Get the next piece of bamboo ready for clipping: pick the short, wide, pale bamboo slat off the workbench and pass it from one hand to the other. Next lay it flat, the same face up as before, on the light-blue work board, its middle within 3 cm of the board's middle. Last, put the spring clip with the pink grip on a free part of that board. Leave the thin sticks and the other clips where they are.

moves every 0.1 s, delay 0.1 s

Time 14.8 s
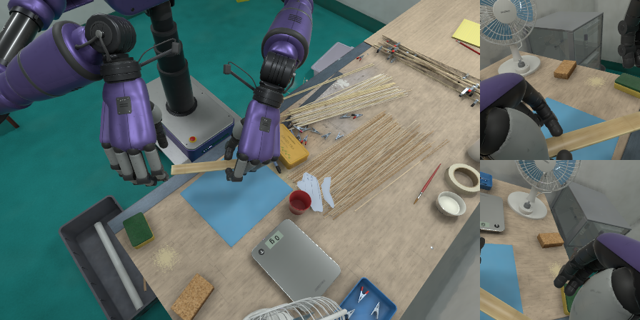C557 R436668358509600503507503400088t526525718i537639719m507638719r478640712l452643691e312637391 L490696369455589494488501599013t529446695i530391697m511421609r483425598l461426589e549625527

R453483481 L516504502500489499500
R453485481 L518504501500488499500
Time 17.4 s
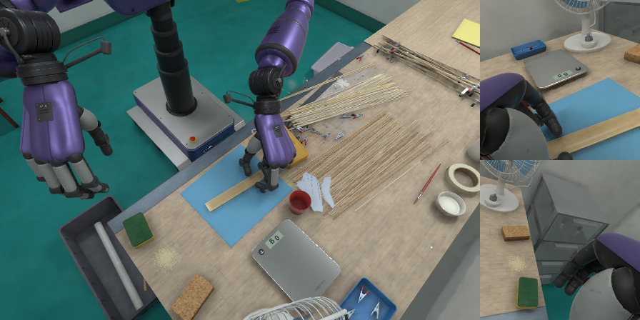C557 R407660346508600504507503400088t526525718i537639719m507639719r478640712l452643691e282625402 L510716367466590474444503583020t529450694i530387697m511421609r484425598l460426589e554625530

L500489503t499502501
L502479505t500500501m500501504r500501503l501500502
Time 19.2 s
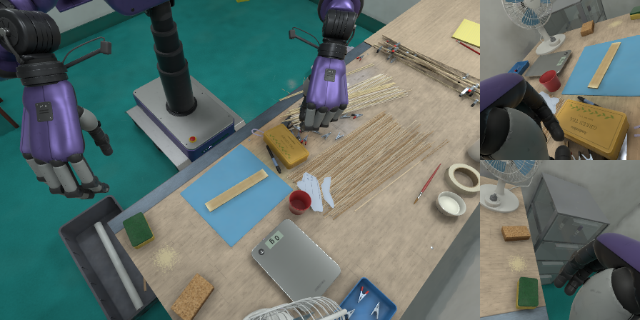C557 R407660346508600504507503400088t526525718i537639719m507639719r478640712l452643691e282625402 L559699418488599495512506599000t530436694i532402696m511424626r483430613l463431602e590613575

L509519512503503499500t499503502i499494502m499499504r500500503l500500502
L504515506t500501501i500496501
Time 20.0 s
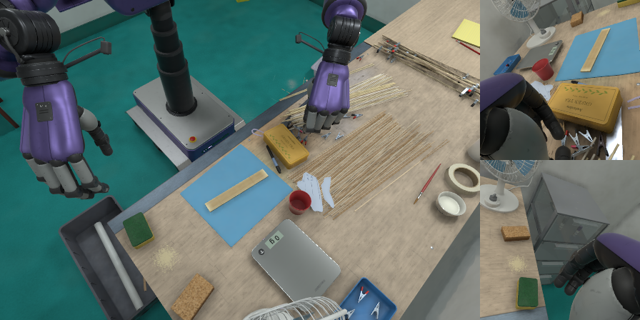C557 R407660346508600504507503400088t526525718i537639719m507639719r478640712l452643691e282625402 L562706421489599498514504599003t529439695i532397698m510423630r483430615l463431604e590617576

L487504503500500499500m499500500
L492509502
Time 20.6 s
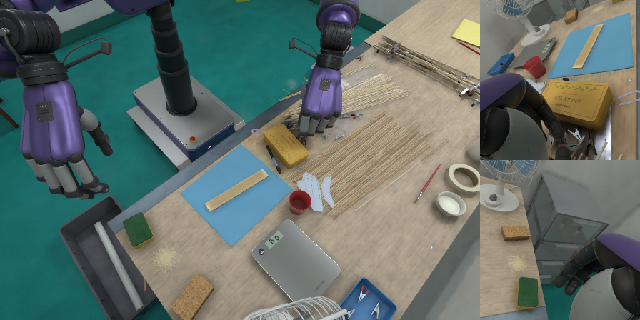C557 R407660346508600504507503400088t526525718i537639719m507639719r478640712l452643691e282625402 L558712422490599498515503599003t529439695i532397698m510423630r483430615l463431604e590619576

L499503501m499500500
hold
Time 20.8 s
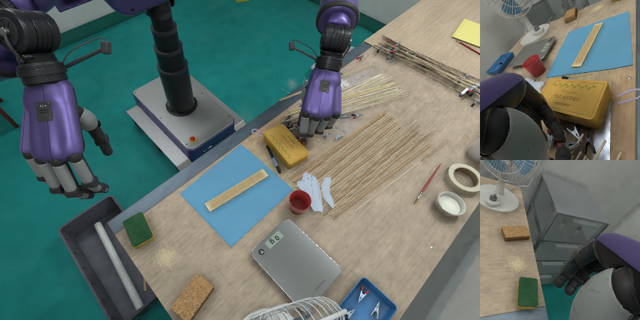C557 R407660346508600504507503400088t526525718i537639719m507639719r478640712l452643691e282625402 L558714422490599498515503599003t529439695i533397698m509423630r483430615l463431604e590620576

Li501500500
Lm499500500
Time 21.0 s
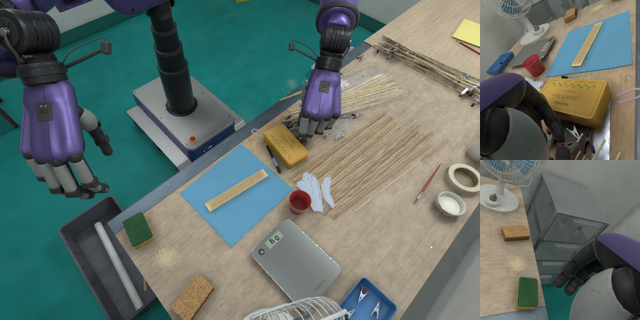C557 R407660346508600504507503400088t526525718i537639719m507639719r478640712l452643691e282625402 L558713422490599498515503599003t529439695i533397698m509423630r483430615l463431604e590620576

L499499501t500495500i500504500
Lm500501500
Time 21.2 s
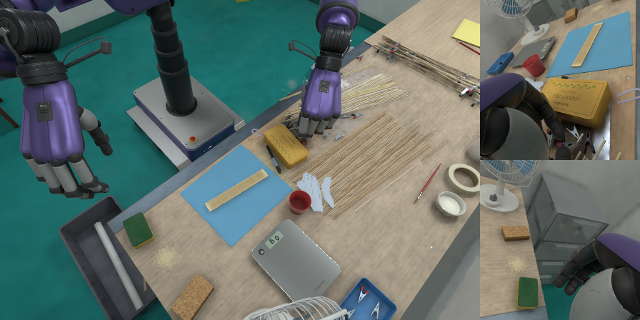C557 R407660346508600504507503400088t526525718i537639719m507639719r478640712l452643691e282625402 L558713422490599498515503599002t529438695i534397698m508423630r483430615l463431604e590620576

Li500504500
Lt500497500i500505500
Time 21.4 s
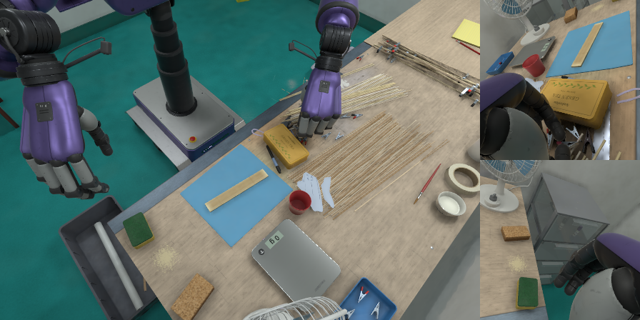C557 R407660346508600504507503400088t526525718i537639719m507639719r478640712l452643691e282625402 L558714422490599498515503599000t529435696i533400698m509424630r483430615l463431604e590620576

Lt500497500
Lt500501499i499501499m501499500
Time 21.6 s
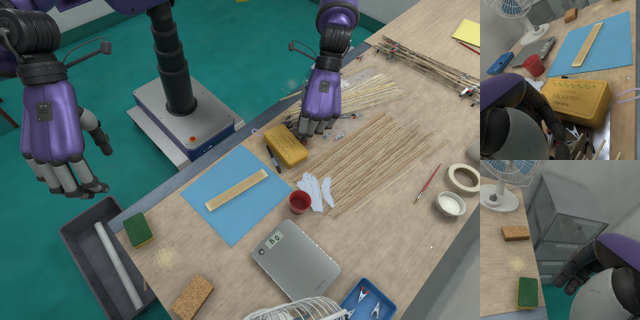C557 R407660346508600504507503400088t526525718i537639719m507639719r478640712l452643691e282625402 L558713422490599498515503599000t529435696i533401699m509424630r483430615l463431604e590620576

Lt500498498i499503497m501499496r500499496l501500497
Lt501497498m501501494r500500495l501499495
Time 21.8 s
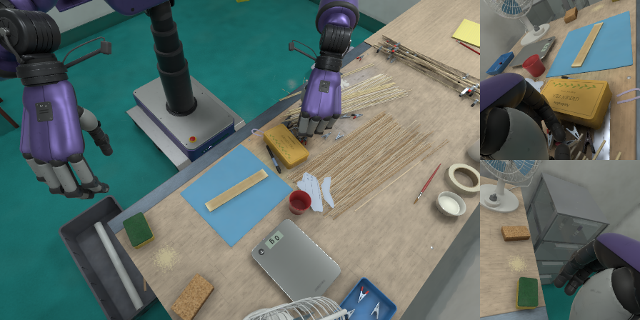C557 R407660346508600504507503400088t526525718i537639719m507639719r478640712l452643691e282625402 L558713422490599498515503599000t529435695i533401698m510424629r483430615l463431604e590620576

Li500504498m501500494r500500495l502499495
Lt501495498m501500494r500500495l501499496
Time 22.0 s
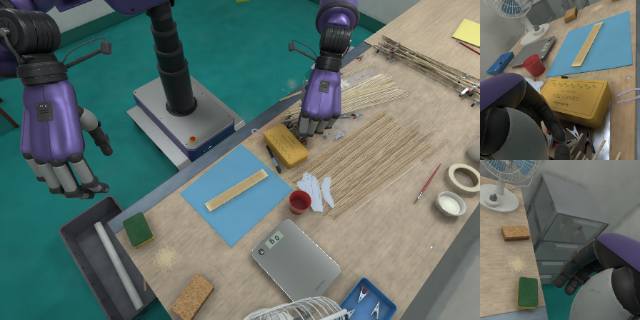C557 R407660346508600504507503400088t526525718i537639719m507639719r478640712l452643691e282625402 L558713422490599498515503599000t529435695i532401698m510425624r483430611l463431600e590620576

Li500504498m501500494r500499495l501499496
Lm501500495r500499495l500499496
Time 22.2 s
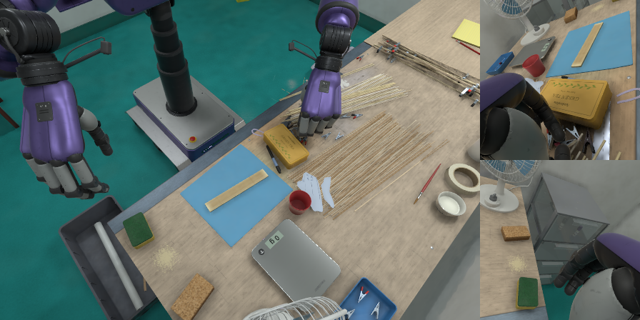C557 R407660346508600504507503400088t526525718i537639719m507639719r478640712l452643691e282625402 L558713422490599498515503599000t529435695i532401698m511424620r483429608l463430597e590620576

Lm500500495r500499495l500499496
L499497501i500505498m500500495r500499495l500499496
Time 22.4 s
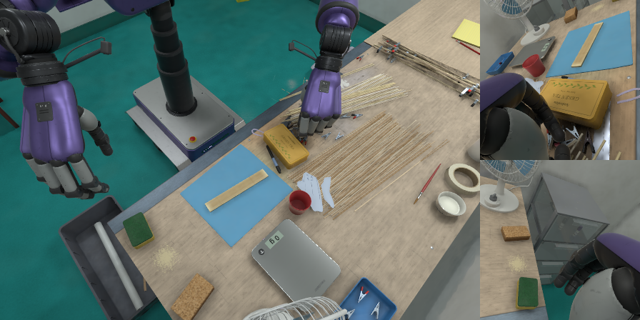C557 R407660346508600504507503400088t526525718i537639719m507639719r478640712l452643691e282625402 L558713422490599498515503599000t529435695i532401698m511424617r483429605l463429595e590620576

L499494501m500500495r499499495l500499496
L499489501m500499495r499499496l500499496
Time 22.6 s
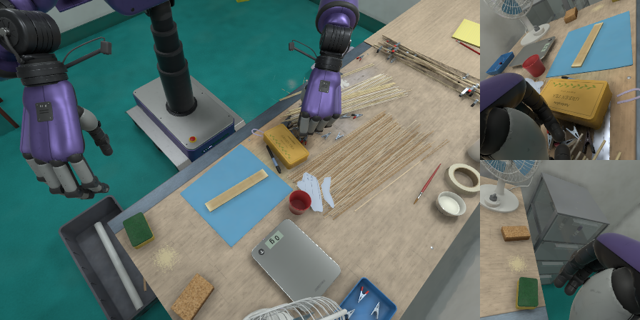C557 R407660346508600504507503400088t526525718i537639719m507639719r478640712l452643691e282625402 L558713422490599498515504599000t529435695i531401698m511424614r483428602l462429592e590619576

L499486501r499498497l500499497
L499483501m500498497l500499498
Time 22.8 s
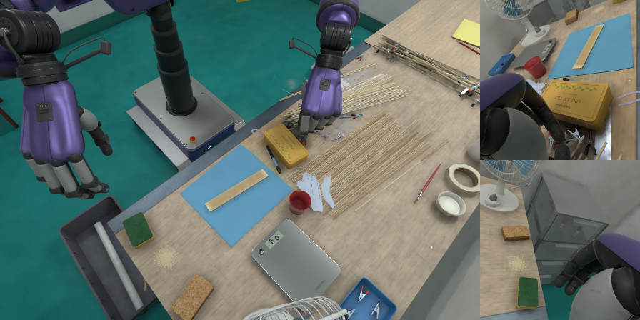C557 R407660346508600504507503400088t526525718i537639719m507639719r478640712l452643691e282625402 L558710422490599498515504599000t529435695i531401698m511423611r482428599l462428590e590618576

L499482501r500497498
L499482501e496497490
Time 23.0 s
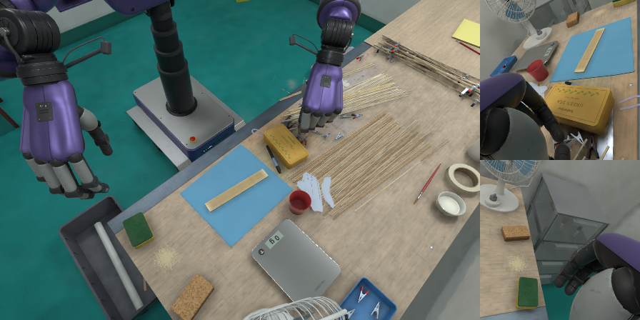C557 R407660346508600504507503400088t526525718i537639719m507639719r478640712l452643691e282625402 L558706422490599498515504599000t529435695i531401698m511422610r482426599l461427589e591617577

L499483501
L500487501
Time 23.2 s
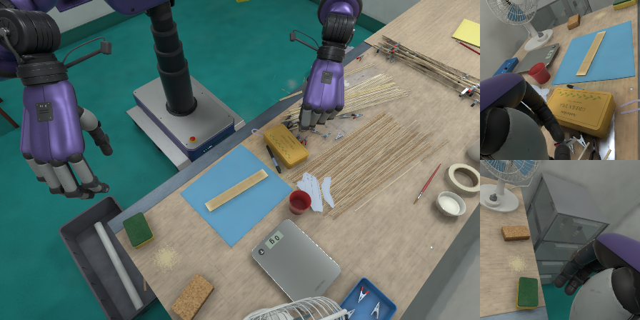C557 R407660346508600504507504400088t526525718i537639719m507639719r478640712l452643691e282625402 L558702422490599498515504599000t529435695i531401698m511422610r483425598l461427589e591614577

L500494501
hold
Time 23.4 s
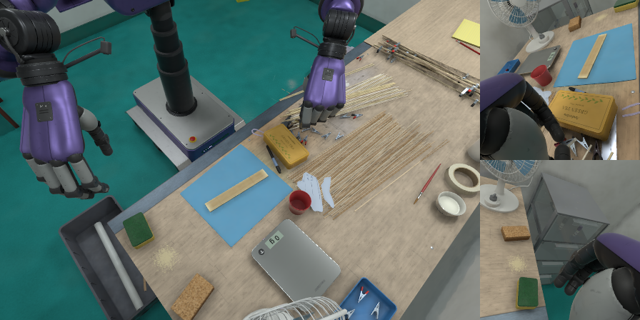C557 R407660346508600504507503400088t526525718i537639719m507639719r478640712l452643691e282625402 L558701422490599498515504599000t529435695i531401698m511422609r483425598l461427589e591613577

hold
Lt499495499m500499500
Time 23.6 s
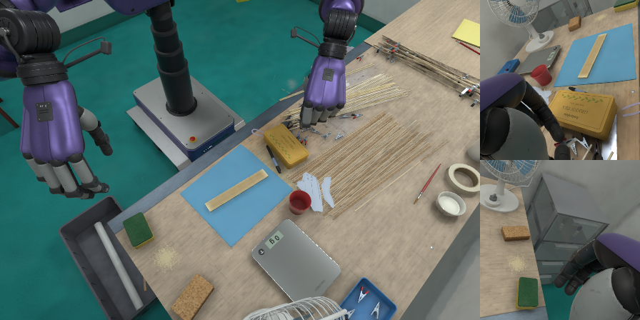C557 R407660346508600504507503400088t526525718i537639719m507639719r478640712l452643691e282625402 L558701422490599498515503599000t529435695i531401698m511422609r483425598l461427589e591614577

hold
L494497498
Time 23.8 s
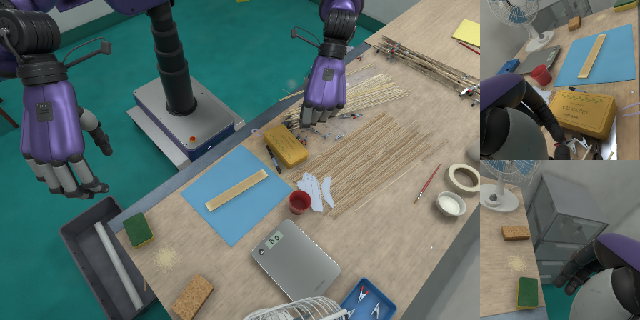C557 R407660346508600504507503400088t526525718i537639719m507639719r478640712l452643691e282625402 L558701422490599498515503599000t528435696i531401698m511421609r483425598l461427589e591614577

L485494491
L475491485
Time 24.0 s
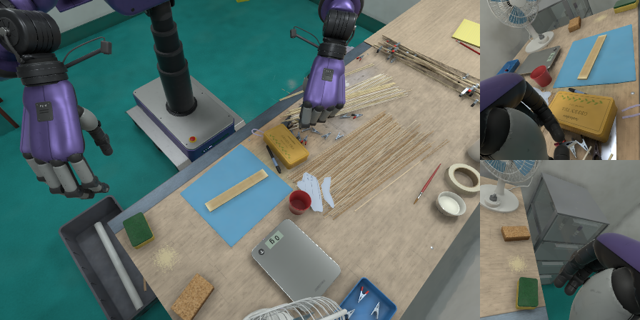C557 R407660346508600504507503400088t526525718i537639719m507639719r478640712l452643691e282625402 L555700420489599498515504599000t527435696i531401698m511421609r483425598l461427589e590613575

L469491481e484498467
L466493478500500498500
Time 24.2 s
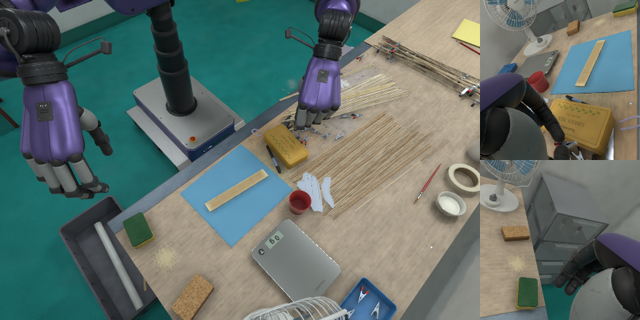C557 R407660346508600504507503400088t526525718i537639719m507639719r478640712l452643691e282625402 L549698416489599499515503599000t527435696i531401698m511421609r483425598l461427589e587611569

L461494476499500497500
L456496474e477502462
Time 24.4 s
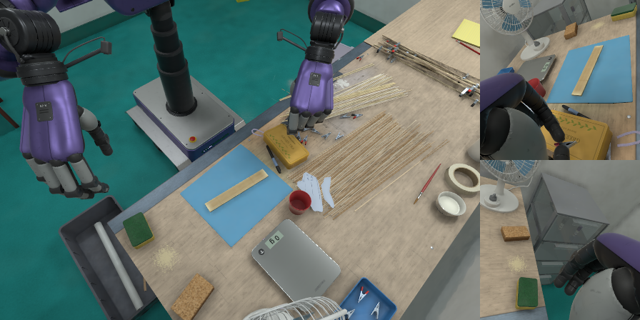C557 R407660346508600504507503400088t526525718i537639719m507639719r478640712l452643691e282625402 L541697411491600499515502599000t527435696i531401698m511421609r483425598l461427589e583610563

L455497472e474502460
L455498471498500498500e471504458
